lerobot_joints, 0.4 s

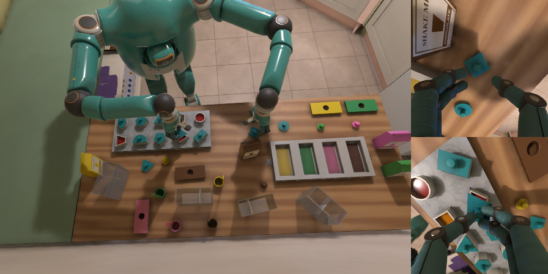R joints 100 38 -69 92 -89 94 -64, 479 -25 957, 0 0 -100, 75 -67 0, 5, tips 0 -14 146, 12 11 147, -12 4 145. L joints 86 68 -66 85 -89 88 -134, 543 313 917, -1 1 -100, -99 -17 0, 37, tips 0 28 145, 12 -26 146, -12 -26 146. Torso joints 454. Base. Camera 875 37 1841, -36 5 -93, 29 96 -6
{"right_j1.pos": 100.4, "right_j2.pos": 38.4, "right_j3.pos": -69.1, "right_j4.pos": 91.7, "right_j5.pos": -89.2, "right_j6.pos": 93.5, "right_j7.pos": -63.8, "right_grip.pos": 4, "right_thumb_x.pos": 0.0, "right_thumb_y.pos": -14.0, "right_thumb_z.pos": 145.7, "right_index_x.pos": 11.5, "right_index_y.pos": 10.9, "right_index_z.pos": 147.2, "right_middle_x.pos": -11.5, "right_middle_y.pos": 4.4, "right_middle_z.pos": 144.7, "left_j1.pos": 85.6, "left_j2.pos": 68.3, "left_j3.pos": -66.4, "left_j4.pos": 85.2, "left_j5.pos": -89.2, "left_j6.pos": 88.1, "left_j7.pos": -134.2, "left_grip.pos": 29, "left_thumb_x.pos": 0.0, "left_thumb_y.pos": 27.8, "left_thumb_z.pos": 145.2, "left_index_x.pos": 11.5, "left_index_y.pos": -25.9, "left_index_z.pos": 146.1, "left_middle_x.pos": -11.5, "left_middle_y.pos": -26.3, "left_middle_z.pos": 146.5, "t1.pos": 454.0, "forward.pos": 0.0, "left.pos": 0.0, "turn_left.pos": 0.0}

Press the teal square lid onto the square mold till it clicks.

{"right_j1.pos": 99.7, "right_j2.pos": 38.7, "right_j3.pos": -69.5, "right_j4.pos": 93.4, "right_j5.pos": -90.7, "right_j6.pos": 92.4, "right_j7.pos": -63.2, "right_grip.pos": 0, "right_thumb_x.pos": 0.0, "right_thumb_y.pos": -9.4, "right_thumb_z.pos": 143.5, "right_index_x.pos": 11.5, "right_index_y.pos": 3.8, "right_index_z.pos": 144.6, "right_middle_x.pos": -11.5, "right_middle_y.pos": 4.9, "right_middle_z.pos": 145.2, "left_j1.pos": 85.1, "left_j2.pos": 67.6, "left_j3.pos": -66.6, "left_j4.pos": 84.5, "left_j5.pos": -89.7, "left_j6.pos": 87.4, "left_j7.pos": -134.5, "left_grip.pos": 23, "left_thumb_x.pos": 0.0, "left_thumb_y.pos": 23.8, "left_thumb_z.pos": 145.2, "left_index_x.pos": 11.5, "left_index_y.pos": -21.9, "left_index_z.pos": 146.1, "left_middle_x.pos": -11.5, "left_middle_y.pos": -21.3, "left_middle_z.pos": 146.4, "t1.pos": 453.9, "forward.pos": 0.0, "left.pos": 0.0, "turn_left.pos": 0.0}
